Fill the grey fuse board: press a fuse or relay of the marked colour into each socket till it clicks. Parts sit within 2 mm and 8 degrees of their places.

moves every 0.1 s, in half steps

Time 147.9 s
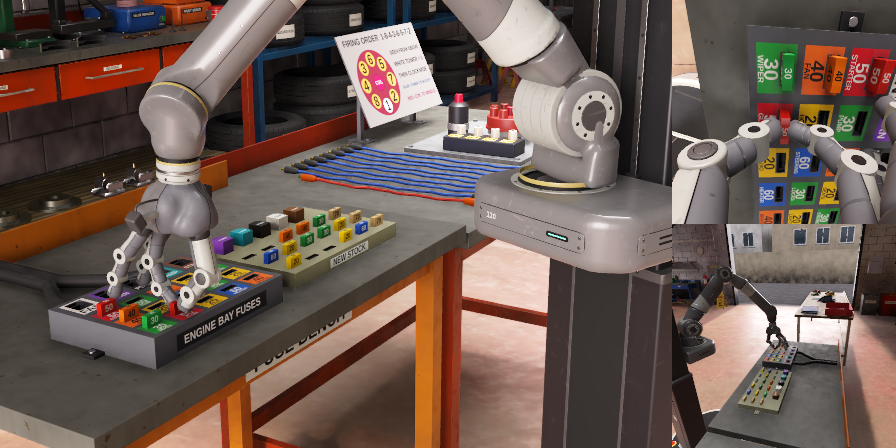C516 R441627594494600503416493554001t500487674i530595676m500512677r470595676e518492586

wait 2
R504516499t500518492m500472486
R502512500t500500501m500499500
R502508500t500498500m500501500
R500506500t500497500m500501500
R498502500t500496500m500501500
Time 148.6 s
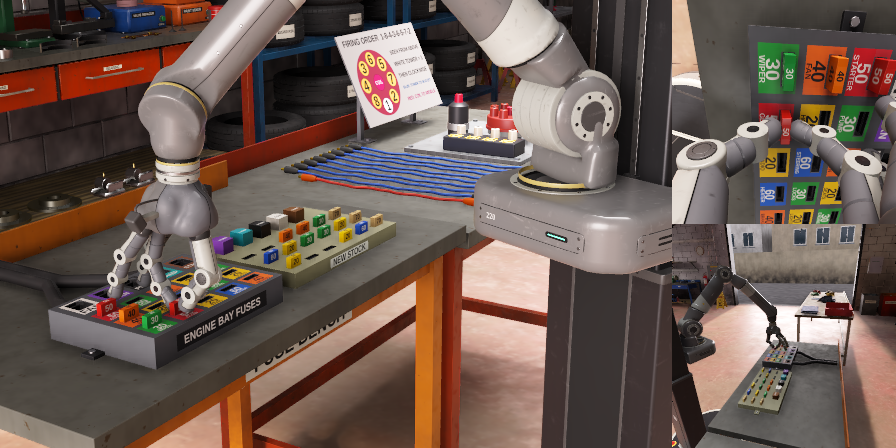C516 R441627594495600503416494554006t500486674i530595676m500515678r470595676e518492586

R498496500t500495500i500502499m500502499r500502499
R500486502
R503474506m500502500
R513470520t500498501i500513493m500502501r500513494
R525472541t500498501i500516491m500502501r500520489
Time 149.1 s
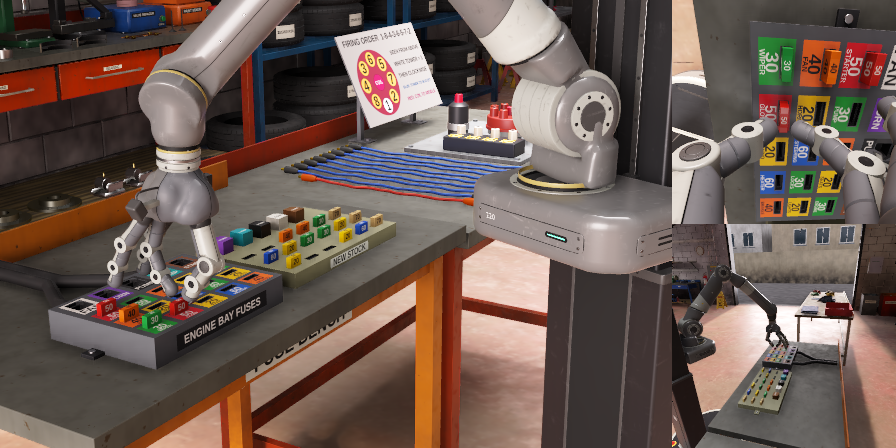C516 R442622596495600503416494554013t500481674i530598674m500517677r470599674e521489588

R539482565t500498501i500521487r500516490
R549494579t500498501i500517489r500515489
R552500585i500512491r500511491
R552500585i500507494r500509493
R552500585r500505496
